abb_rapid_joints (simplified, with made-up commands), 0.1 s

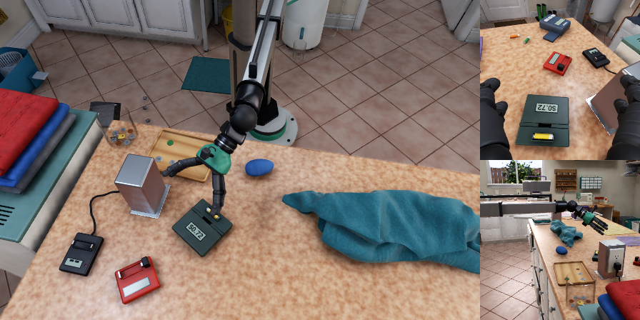R joints 52 264 286 -40 -44 130, 707 -1019 195, 9 -84 -53, -97 -19 13, 126, tips 18 -86 140, 18 86 140, -18 85 140, -18 -85 140. Torso joints 960. Camera 1113 -1176 949, -44 36 -82, 64 77 -1
MoveAbsJ [52.0,264.3,285.8,-39.9,-43.8,130.4], v10, fine, tool0;
g_MoveTo 126.1;
Set_thumb [18.4,-85.5,139.9];
Set_index [18.4,85.6,139.7];
Set_middle [-18.4,85.1,139.7];
Set_ring [-18.4,-84.7,140.0];
Set_torso [960.0];

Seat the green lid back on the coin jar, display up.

MoveAbsJ [51.7,272.7,294.1,-37.7,-44.3,136.1], v400, fine, tool0;
Set_thumb [18.4,-85.4,140.0];
Set_index [18.4,85.0,139.6];
Set_middle [-18.4,85.1,140.2];
Set_ring [-18.4,-85.0,139.8];
